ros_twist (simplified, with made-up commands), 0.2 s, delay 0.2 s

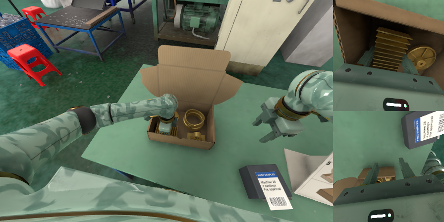R 390 -274 197, -1 1 -100, -99 -17 0, 56. L 413 71 24, 0 -1 -100, 100 1 0, 70. Base. Head 11 54. Camera 123 14 608, 57 12 -81, 20 -98 0

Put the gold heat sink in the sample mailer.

right_twist: {linear: {x: 0.000, y: 0.000, z: 0.000}, angular: {x: 0.00, y: 0.00, z: 0.00}}
right_gripper: {position: 0.056}
left_twist: {linear: {x: -0.002, y: -0.001, z: -0.003}, angular: {x: 0.01, y: -0.02, z: 0.04}}
left_gripper: {position: 0.080}
cmd_vel: {linear: {x: 0.000, y: 0.000}, angular: {z: 0.00}}
head: {pan: 0.00, tilt: 0.00}
